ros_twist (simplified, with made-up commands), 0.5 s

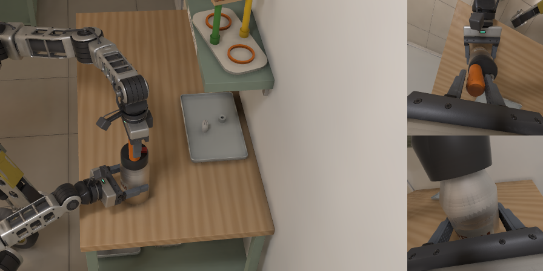R 544 81 78, 62 77 -17, 78 -63 1, 82. L 550 58 238, 0 0 -100, -63 78 0, 37. Camera 998 -905 1475, -18 64 -74, 94 34 7

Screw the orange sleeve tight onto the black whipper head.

right_twist: {linear: {x: 0.000, y: 0.000, z: 0.000}, angular: {x: 0.00, y: 0.00, z: 0.00}}
right_gripper: {position: 0.071}
left_twist: {linear: {x: 0.001, y: 0.001, z: 0.000}, angular: {x: 0.01, y: 0.00, z: 2.01}}
left_gripper: {position: 0.037}
